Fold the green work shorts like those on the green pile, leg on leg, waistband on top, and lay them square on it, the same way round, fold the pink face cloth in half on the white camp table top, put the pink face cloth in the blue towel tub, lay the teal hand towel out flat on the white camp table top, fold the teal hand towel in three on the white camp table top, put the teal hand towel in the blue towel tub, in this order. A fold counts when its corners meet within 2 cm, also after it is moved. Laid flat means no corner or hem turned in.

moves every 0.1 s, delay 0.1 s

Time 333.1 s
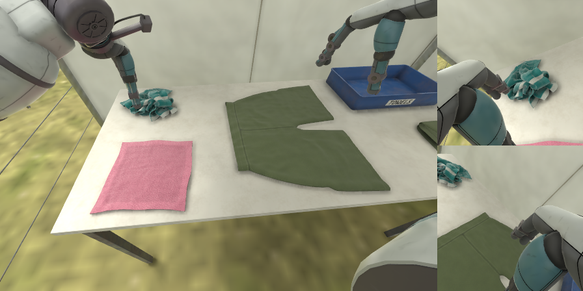C550 R571550351500600500460500592119t521486652i530630654m506630655e659562278 L433571367500600500539500408119t522514652i530370654m506370654e360550268 E476549

hold
E490500
E465500
E432500
E406500
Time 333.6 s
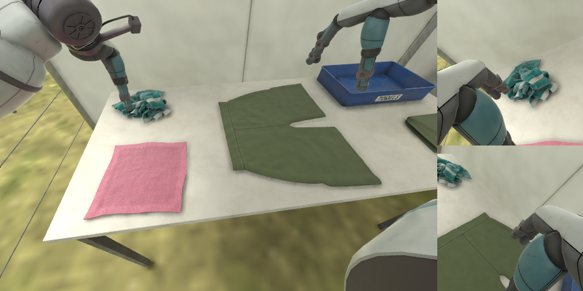C550 R562550356500600500454500589119t521486652i530630654m506630655e656562290 L423571362500600500546500411119t522514652i530370654m506370654e358550258 E472549

E398500
E411500
E442500
hold
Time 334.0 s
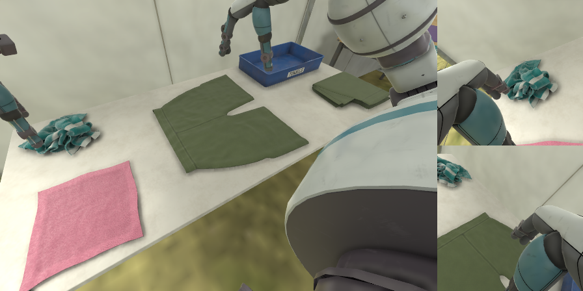C550 R508550372500600500423500564119t521486652i530630654m506630655e620562348 L377571324500600500577500436119t522514652i530370654m506370654e358550203 E449549

hold
hold
hold
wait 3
B501497497
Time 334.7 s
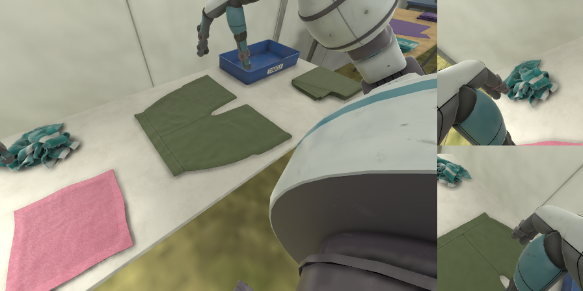C550 R498550372500600500419500558119t521486652i530630654m506630655e612562356 L372571316500600500581500441119t522514652i530370654m506370654e360550194 E446549

B502492492
B504486485
B506480479
B507475474
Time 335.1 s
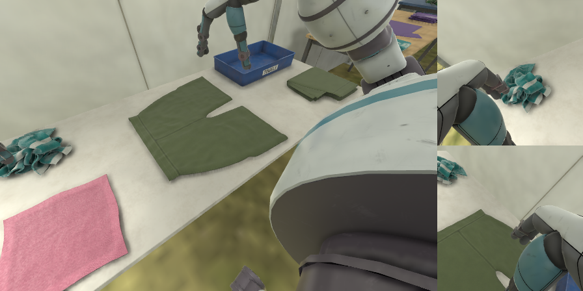C550 R498549373500600500419500558119t521486652i530630654m506630655e611562356 L372571316500600500581500441119t522514652i530370654m506370654e360550192 E446549

B508471470
B509468467
B510465464
B510464463
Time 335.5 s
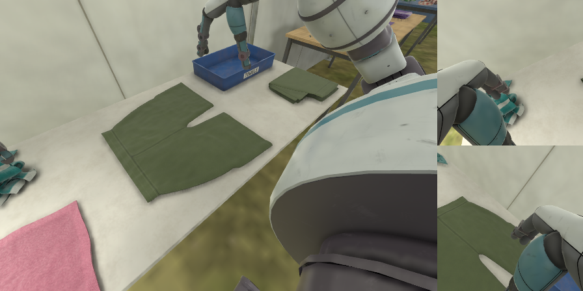C550 R498549373500600500419500558119t521486652i530630654m506630655e612563356 L372571316500600500581500441119t522514652i530370654m506370654e360550194 E446549

B510463462
B510464462
B510465464
B509468467
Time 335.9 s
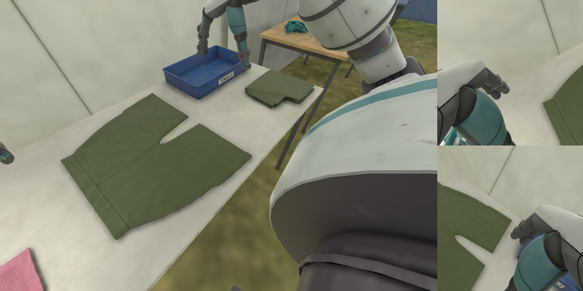C550 R498550372500600499419500558119t521486652i530630654m506630655e612563355 L372571316500600500581500441119t522514652i530370654m506370654e360550194 E446549

B508471470
B507475474
B506480479
B504485484
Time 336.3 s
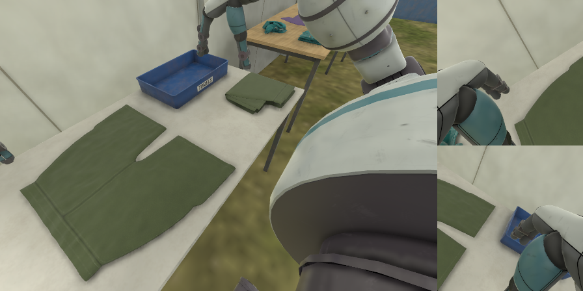C550 R498550372500600499419500558119t521486652i530630654m506630655e610563355 L372571316500600500581500441119t522514652i530370654m506370654e360550191 E446549

B503491490
hold
hold
hold
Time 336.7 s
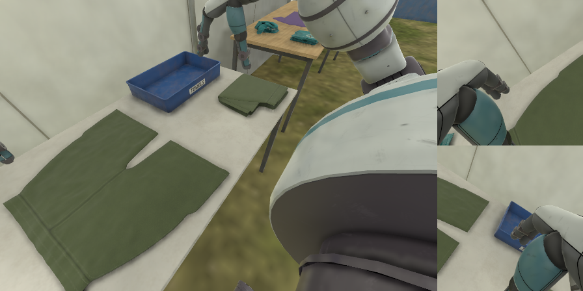C550 R498550372500600499419500558119t521486652i530630654m506630655e612563355 L372570316500600500581500441119t522514652i530370654m506370654e360550194 E446549

hold
hold
hold
E510500
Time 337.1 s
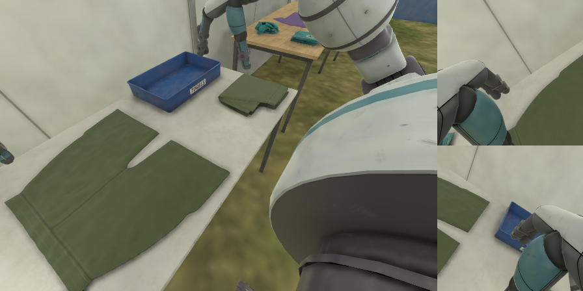C550 R498550372500600500419500558119t521486652i530630654m506630655e612562356 L372570316500600500581500441119t522514652i530370654m506370654e360550194 E446549

E536502
E569504
E597506
E608507
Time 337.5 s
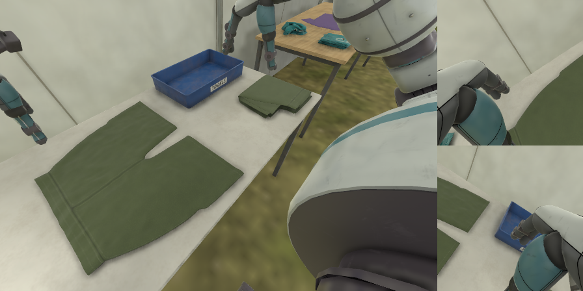C551 R522549370500600500430500571119t521486652i530630654m506630655e631562334 L388570336500600500570500428119t522514652i530370654m506370654e356550217 E455550

E600507
E572505
hold
hold
